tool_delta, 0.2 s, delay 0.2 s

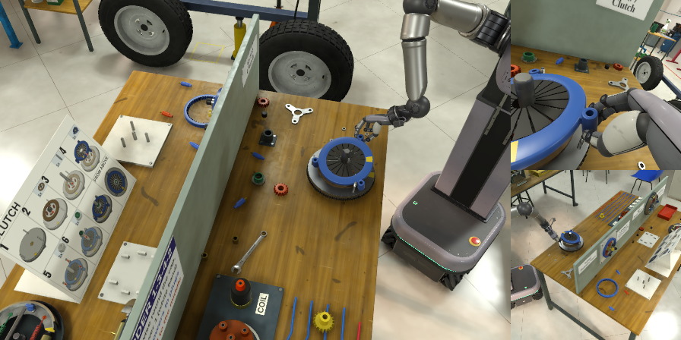R 343 1138 1043, -36 86 -36, -72 -1 70, 11, tips 10 33 102, 24 56 106, 6 58 106, -8 36 47. Base. Camera 1244, 0 78 63, 100 0 0

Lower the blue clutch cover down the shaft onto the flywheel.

R502494497502501498489t506527485i494480492m499477490r500499500 B500500500
